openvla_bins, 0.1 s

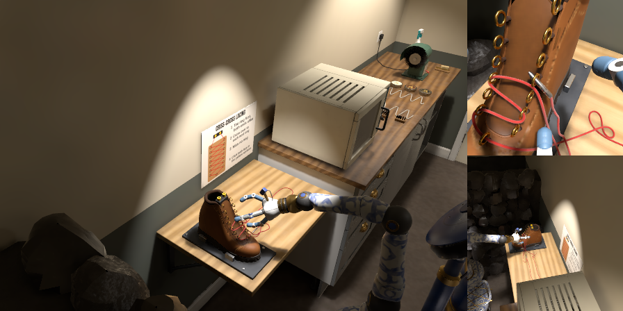R 43 231 1629, -91 24 35, 33 -11 94, 117, tips 0 -83 146, 50 28 147, -51 29 147. Base. Camera 2038, 5 -84 -54

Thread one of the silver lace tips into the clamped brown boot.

130 126 128 136 132 123 255 128 128 128 128 128 128 128 128 128 128 128 128
